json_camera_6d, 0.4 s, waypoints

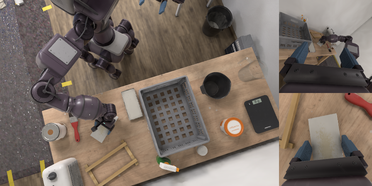R -223 212 1137, -34 64 69, -84 -53 8, 86. L 59 -402 849, -21 97 -8, -89 -23 -39, 94. Camera 2096, 1 -15 -99
{"right": {"position": [-0.223, 0.212, 1.137], "rotation": [-0.417, 0.554, -0.721, -0.843, -0.532, 0.078], "gripper": 0.086}, "left": {"position": [0.059, -0.402, 0.849], "rotation": [0.399, 0.010, -0.917, -0.893, -0.225, -0.391], "gripper": 0.094}}

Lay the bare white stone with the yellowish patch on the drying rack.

{"right": {"position": [-0.221, 0.266, 1.097], "rotation": [-0.244, 0.633, -0.735, -0.949, -0.313, 0.046], "gripper": 0.078}, "left": {"position": [0.059, -0.402, 0.849], "rotation": [0.399, 0.011, -0.917, -0.892, -0.225, -0.391], "gripper": 0.094}}
